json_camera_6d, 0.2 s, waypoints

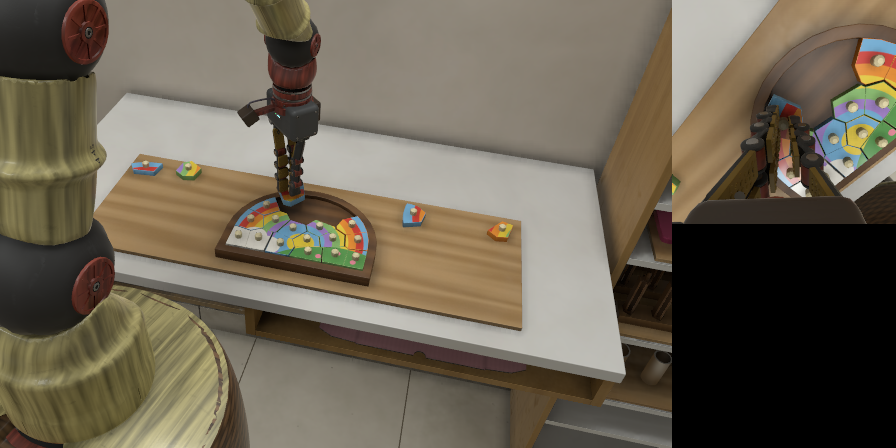R -80 -74 1149, -5 75 66, 55 58 -61, 9. Base. Camera 792, 5 -74 -67
{"arm": {"position": [-0.080, -0.074, 1.149], "rotation": [0.836, -0.331, 0.438, 0.547, 0.577, -0.607], "gripper": 0.009}, "base": [0.000, 0.000, 0.000]}

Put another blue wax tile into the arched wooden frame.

{"arm": {"position": [-0.082, -0.067, 1.155], "rotation": [0.830, -0.330, 0.449, 0.554, 0.574, -0.603], "gripper": 0.000}, "base": [0.000, -0.001, 0.000]}
